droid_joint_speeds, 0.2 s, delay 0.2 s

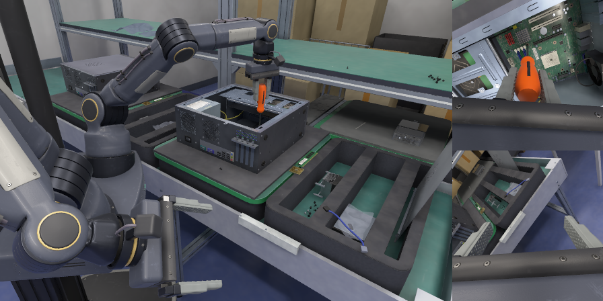R joints 5 -11 -52 127 60 51 87, 351 -385 307, 83 32 -47, 5 -87 -50, 110. L joints -33 58 -84 58 41 90 80, 583 274 326, 3 3 -100, -95 -32 -4, 32. Torso joints 486. Camera 333 -728 672, 11 87 -49, 99 -12 2

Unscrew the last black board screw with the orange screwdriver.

[0.00, 0.00, 0.00, 0.00, 0.00, 0.00, 0.00, 0.00, -0.01, 0.16, -0.32, 0.02, 0.33, 0.12, 1.97, 1.00, 0.000]
